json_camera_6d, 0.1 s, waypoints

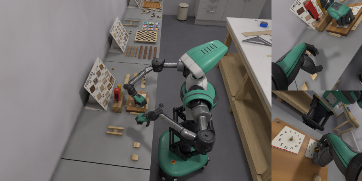R 39 124 1708, -1 74 67, 96 19 -20, 15, tips 17 26 106, 17 68 108, 7 44 74, -10 40 66, -21 39 59. L 55 242 1449, -1 73 68, 84 37 -39, 44, tips 15 -17 124, 24 -77 125, 7 -77 125, -10 -40 66, -21 -39 59. Base. Camera 2155, 1 -73 -68
{"right": {"position": [0.039, 0.124, 1.708], "rotation": [0.276, -0.644, 0.714, 0.961, 0.193, -0.199], "gripper": 0.015, "thumb": [0.017, 0.026, 0.106], "index": [0.017, 0.068, 0.108], "middle": [0.007, 0.044, 0.074], "ring": [-0.010, 0.040, 0.066], "little": [-0.021, 0.039, 0.059]}, "left": {"position": [0.055, 0.242, 1.449], "rotation": [0.539, -0.569, 0.621, 0.843, 0.370, -0.391], "gripper": 0.044, "thumb": [0.015, -0.017, 0.124], "index": [0.024, -0.077, 0.125], "middle": [0.007, -0.077, 0.125], "ring": [-0.010, -0.040, 0.066], "little": [-0.021, -0.039, 0.059]}, "base": [0.000, 0.000, 0.000]}

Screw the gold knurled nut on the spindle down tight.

{"right": {"position": [0.038, 0.124, 1.709], "rotation": [-0.020, -0.685, 0.728, 1.000, -0.003, 0.025], "gripper": 0.014, "thumb": [0.017, 0.027, 0.106], "index": [0.018, 0.067, 0.107], "middle": [0.007, 0.044, 0.073], "ring": [-0.010, 0.040, 0.065], "little": [-0.021, 0.040, 0.058]}, "left": {"position": [0.054, 0.241, 1.449], "rotation": [0.539, -0.570, 0.621, 0.842, 0.371, -0.391], "gripper": 0.044, "thumb": [0.015, -0.019, 0.124], "index": [0.024, -0.076, 0.125], "middle": [0.006, -0.076, 0.125], "ring": [-0.010, -0.040, 0.065], "little": [-0.021, -0.039, 0.060]}, "base": [0.000, 0.000, 0.001]}
